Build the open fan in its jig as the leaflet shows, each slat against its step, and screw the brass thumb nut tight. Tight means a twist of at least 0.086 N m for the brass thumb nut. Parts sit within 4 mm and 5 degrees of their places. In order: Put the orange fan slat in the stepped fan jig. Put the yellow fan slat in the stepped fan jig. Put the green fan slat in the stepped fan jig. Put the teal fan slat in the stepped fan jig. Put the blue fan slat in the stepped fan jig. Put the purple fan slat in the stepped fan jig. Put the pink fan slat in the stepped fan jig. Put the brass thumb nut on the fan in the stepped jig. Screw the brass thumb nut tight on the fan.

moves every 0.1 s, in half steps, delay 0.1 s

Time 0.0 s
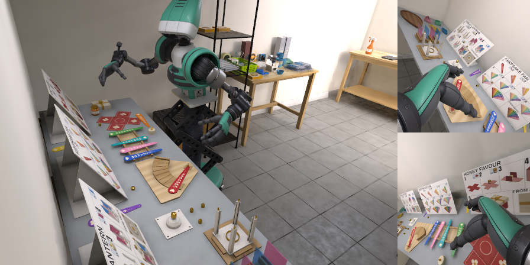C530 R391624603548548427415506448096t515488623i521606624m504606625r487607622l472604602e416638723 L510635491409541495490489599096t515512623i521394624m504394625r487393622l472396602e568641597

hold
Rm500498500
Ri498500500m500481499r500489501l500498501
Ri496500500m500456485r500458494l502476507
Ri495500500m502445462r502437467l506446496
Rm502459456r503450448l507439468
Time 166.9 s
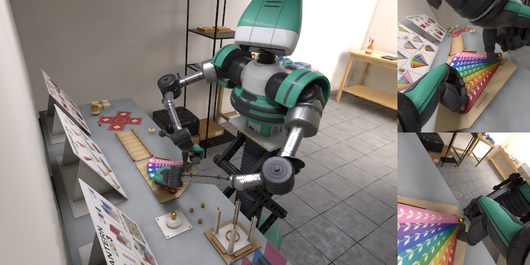C530 R500680494500600499530501595012t517528607i518567608m507543574r490541565l478539559e471606542 L481685465513594533565517426000t517462606i519444608m506457574r490460566l479461560e566624406

R499508504504386501500e498432427
R499504502504418501500e502448449
R498500499502464501500 Lt499502501
hold
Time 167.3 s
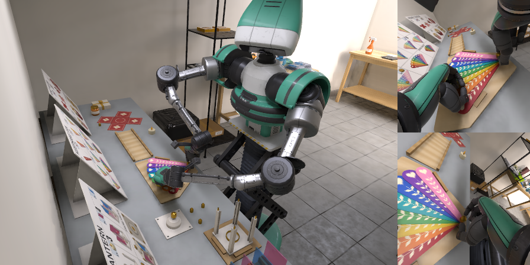C530 R500681495500600500473500596012t517528607i518567608m507543574r490541565l478539559e471596532 L481685465513594533565517426000t517462606i519444608m506457574r490460566l479461560e566623406

R499502502500500500500
Lt499503502
Rt500501500i500499500
R500498500500502500500t500505500i500495500
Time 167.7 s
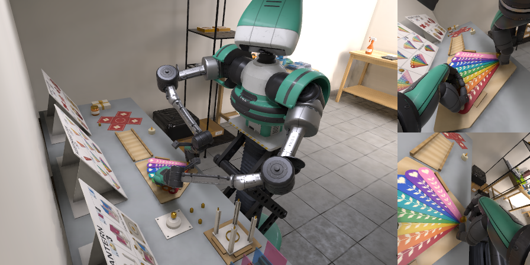C530 R500682495500600500473500596012t517528607i518566608m507543574r490541565l478539559e471596532 L481685465513594533565517426000t517462605i519444608m506457574r490460566l479461560e566623406

R500498500500504500500
R500498500500504500500i500495500 Lt500502502
R498500499500504500500i500495500
R498500499500506500500i501495500
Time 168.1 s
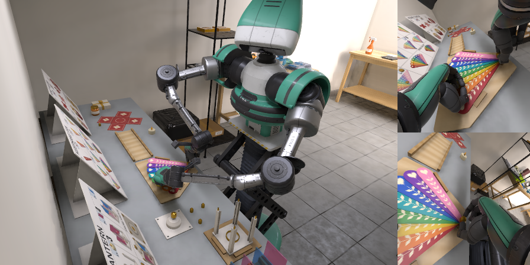C530 R500681495500600500475500597004t517533607i518561608m507543574r490541565l478539559e471596532 L481685465513594533565517426000t517462605i519444608m506457574r490460566l479461560e566623406

R500500500500508500500t501500498i501497498
R500502500500536500500t501505497i501494496m500500498r500500498l501500498 Lt500503503
R500504500500574500500t502510494i502490493m500500497r500500497
R501504498498596499500t501510495m500500497l501500497
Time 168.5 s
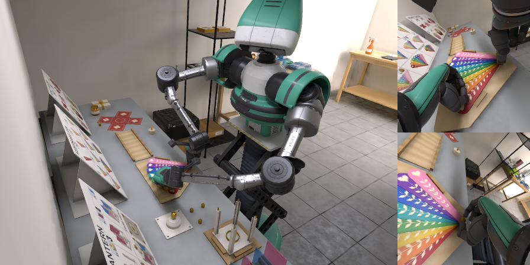C530 R500682495499600501503499600003t518533605i518559607m507543572r490541564l479539558e471599535 L481685465512594533565517426000t518462606i519444608m506457574r490460566l479461560e566623406

R501504498498602499500t501512495i502489495m500500497r500500497
R498504499498604499500m500500497r500500497l500500498
R498504499498604499500m500500497l500500498 Lt499503502
R498504501498604499500m500500497r500500497l500501498
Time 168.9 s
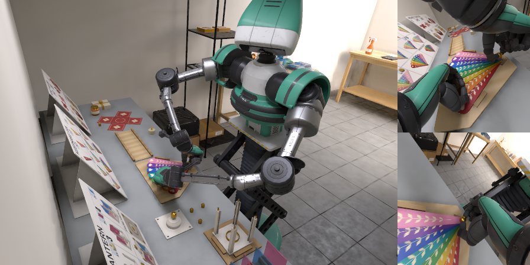C530 R499681494499600500571500571002t517533606i518559607m507543568r490541561l479540555e470603547 L481685465512594533565517426000t518462606i519444608m506457574r490460566l479461560e566623406

R498504501500604500500
R499504502500604500500m500500497r500501497l500501498
R499504502498604499500
R497504503498604499500
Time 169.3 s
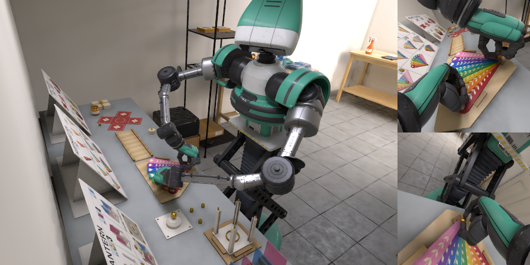C530 R499681494499600502600501502002t517533606i518559607m507543565r490541557l479541553e471605565 L481685465513594533565517426000t518462606i519444608m506457574r490460566l479461560e566623406

R499502504498604499500m500501498r499501499l500501498
R499502504498604501500
R499504504499602502500
R501504504500602500500
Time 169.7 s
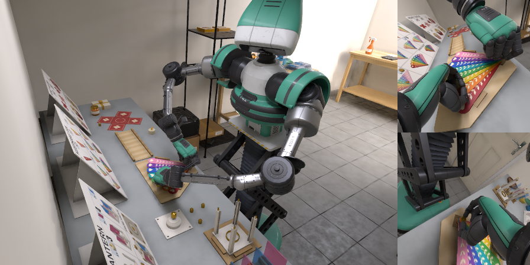C530 R498681494500600502574502433003t517533606i518559607m507544563r490542557l478542551e476604584 L481685465512594533565517426000t518462606i519444608m506457574r490460566l479461560e566623406

R501504504498602499500
R503502505498602499500
R505502505498602499500
R505504504498600499500 Lt499504502
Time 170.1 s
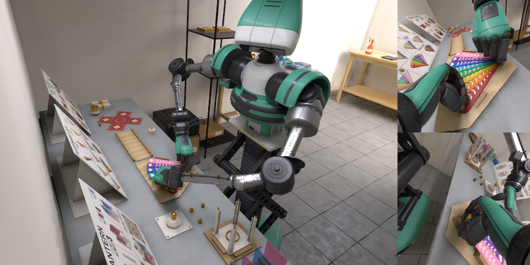C530 R498682494502600502508502400003t517534606i518559607m507544563r490542557l478542551e483604595 L481685465513594533565517426000t518462606i519444608m506457574r490460566l479461560e566623406

R503502503498598499500
R504502501498572501500
R502502499499534502500
Lt499503503
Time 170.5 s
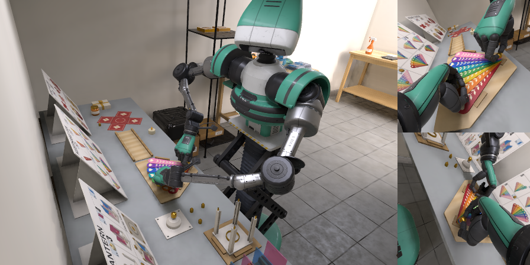C530 R497682495502600500459501409003t516534606i518559607m507544563r490542557l478542551e487610597 L481685465513594533565517426000t517462605i519444608m506457574r490460566l479461560e566623406

hold
Rt503510495i502490495m500501500r500501499
R504500499499496502500t501505498i501495498
R504500499499494504500t500499500i500500501m500499500r500499500
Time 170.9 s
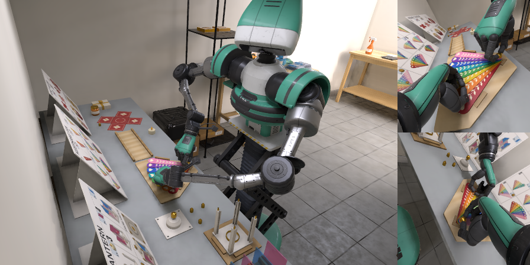C530 R497682495501600500459501409003t517533606i518559608m507545563r490543556l478542551e487610597 L481685465513594533565517426000t517462606i519444608m506457574r490460566l479461560e566623406

R504498499501492504500i500501500m500499500r500499501
R502498499501490502500t500498501i500502500
R501498498500478500500t500497500i500502499
R500496500500462500500t500495501i500503499
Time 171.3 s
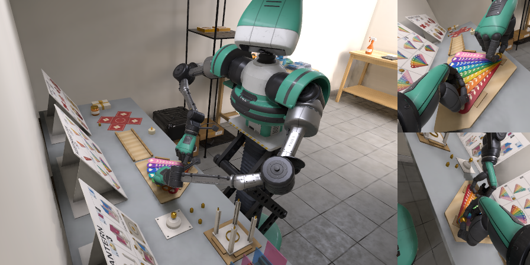C530 R498681495500600500468500405006t516531607i518561608m507544563r490542557l478542551e487609597 L481685465512594533565517426000t517462606i519444608m506457574r490460566l479461560e566623406

R500494500502442501500t500495500i499505500m500499505r500500502l501498502
R500494500502426501500t500498500m500500506r500499506l501498505e474460488
R499492498500418500500t501500499m500500506l500499504e462450473
R497494497501418498500m500500506r500499503l499501504e456450458
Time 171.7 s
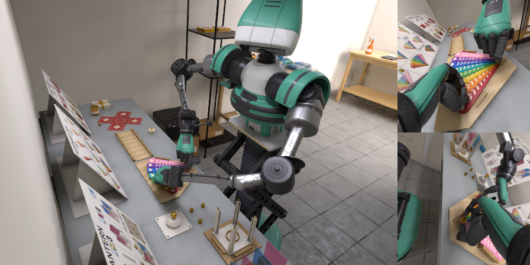C530 R498680495499600501517501402012t517527607i517566608m507544569r490541562l479540555e482601595 L481685465512594533565517426000t517462606i519444608m506457574r490460566l479461560e566624406

R497496497501420498500m500500505r500500502l500499504
R499498498502416501500r500500502
R502500499502404499500r500500502l501499503
R504500499502392499500m499500501r500500502e469510420
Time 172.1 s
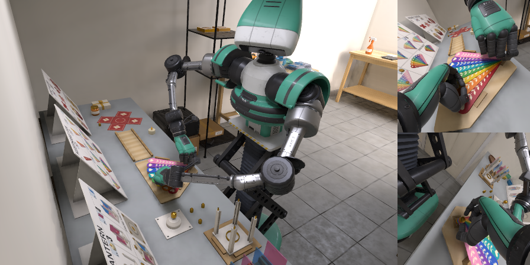C530 R498680494498600501565501424012t517528606i517566608m507544573r490541564l478539558e476598588 L481685465513594533565517426000t517462606i519444608m506457574r490460566l479461560e566624406

R505498497501386498500r500500502
R505498497502386499500m500500501 Lt499503502
R504498499504386499500e480508395
R504498501504386499500
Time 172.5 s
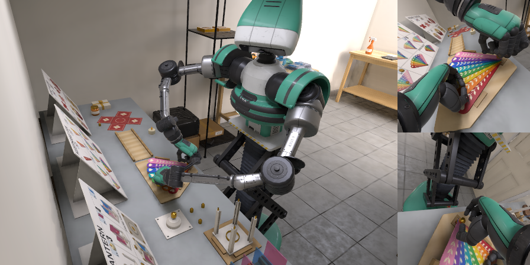C530 R499680494500600499600501506012t517528606i517566608m506543574r490540566l479539560e469600565 L481685465513594533565517426000t517462606i519444608m506457574r490460566l479461560e566624406

R502498501504386501500e494496398
R504500501504386501500
R502504501504386501500e504486407
R501508502504386501500e508480415
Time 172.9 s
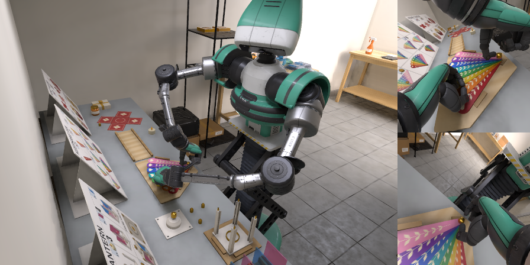C530 R500680494501600499563500578012t517528606i517566608m506543574r490540566l479539560e469599545 L481685465513594533565517426000t517462606i519444608m506457574r490460566l479461560e566624406

R499508502501386502500e511478426
R499506502501400502500 Lt499504502
R501504502503442503500
R500500500501480502500
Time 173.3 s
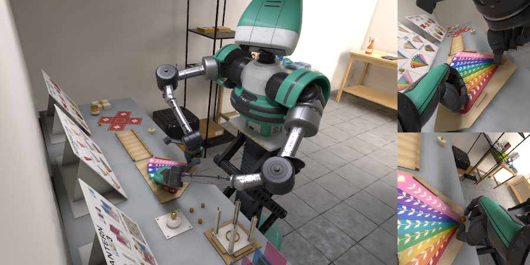C530 R500681495500600500502500600012t517528606i517566608m506543574r490540566l479539560e470596534 L481685465512594533565517426000t517462606i519444608m506457574r490460566l479461560e566623406

hold
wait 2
Rt500504500i500496500
R499500502500502500500t500505500i500495500
R498500501500504500500i501495500
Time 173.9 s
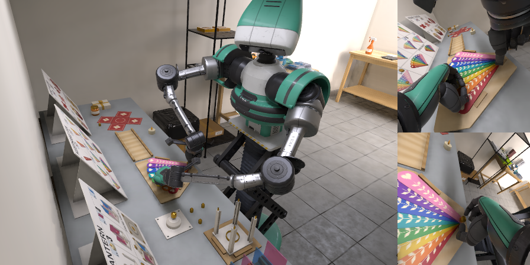C530 R500681495500600500501500600009t517529606i517564608m506543574r490540566l479539560e470596534 L481685465513594533565517426000t517462606i519444608m506457574r490460566l479461560e566624406

R498500501500506500500i501495500
R498500499500506500500t500498500i501495500 Lt499503502
R500500500500506500500i500499500
R500502500500518500500t501503498i501496497m500500498r500500499l500500499
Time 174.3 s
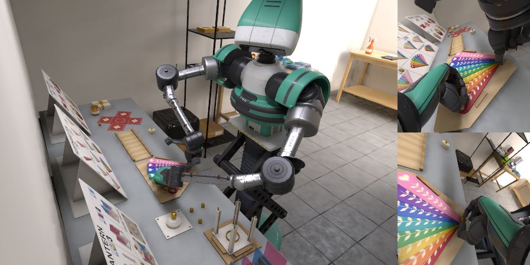C530 R500681495500600500504500600005t517531606i518560608m506543574r490540566l479539560e470596534 L481685465513594533565517426000t517462606i519444608m506457574r490460566l479461560e566624406

R500504500500556500500t501509496i501492494m500500497r500500497l501500497
R499504498498590499500t502512495i502489494m500500497
R499502498498604499500t501510496m500500497r500500497
R498504499498606499500t501511495i502489495m500500497r500500497l501500497
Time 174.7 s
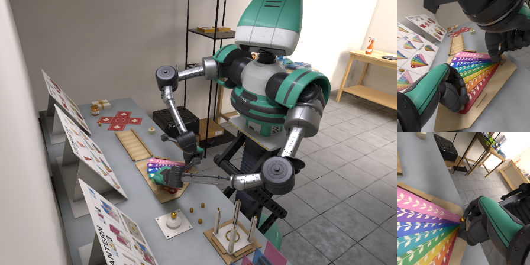C530 R500682494499600500549500587003t517533606i519559607m507544571r490540563l479539557e469600543 L481685465512594533565517426000t517462605i519444608m506457574r490460566l479461560e566624406

R498504501499608498500t502511495m500500497
R498504501498608499500i502488494m500500497r500500497
R498504501498608499500m500500497r500500497l500500498
R497504503498606499500
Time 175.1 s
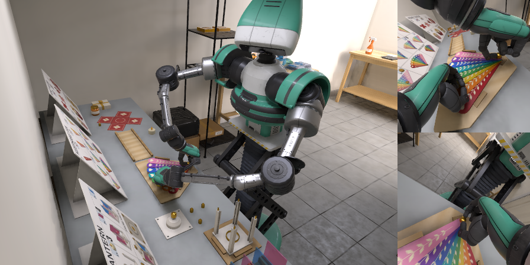C530 R499681494499600501596501527003t516533606i519558607m507544567r490540560l479539555e470603561 L481685465513594533565517426000t517462605i519444608m506457574r490460566l479461560e566624406

R499504504498606499500m500500497r500501498l500501498
R499504504500606500500
R499504504500606500500 Lt499503503
R499504504498606499500m500501498r499501499l500501499
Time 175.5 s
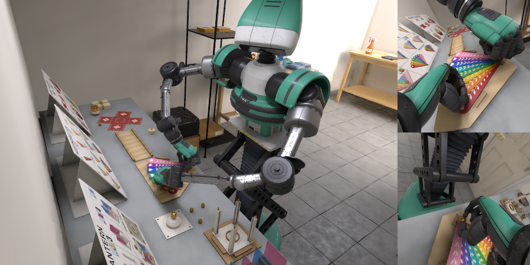C530 R498681494499600502588502452003t516533606i519558607m507544564r490541558l479540552e474602580 L481685465513594533565517426000t518462605i519444608m506457574r490460566l479461560e566624406

R501504504498606499500
R501502504498604499500
R503504505498600501500t504511494i502489494r500501499l500501499
R503504505498602499500
